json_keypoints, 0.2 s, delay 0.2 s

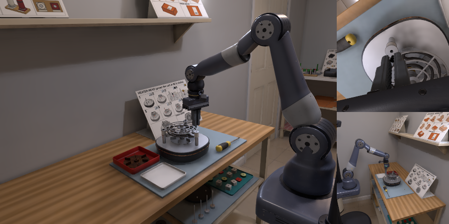R 518 9 182, 1 0 -100, 25 97 0, 8. Base. Camera -108 803 571, 67 -67 -31, -72 -69 -5
{"arm": {"points": [516.9, 9.2, 302.0, 514.6, -3.9, 181.9, 521.6, 22.9, 182.1]}, "base": [0.0, 0.0, 0.000]}

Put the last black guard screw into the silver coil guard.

{"arm": {"points": [516.7, 7.7, 301.9, 515.9, -3.0, 182.0, 520.1, 16.6, 181.9]}, "base": [0.0, 0.1, 0.000]}
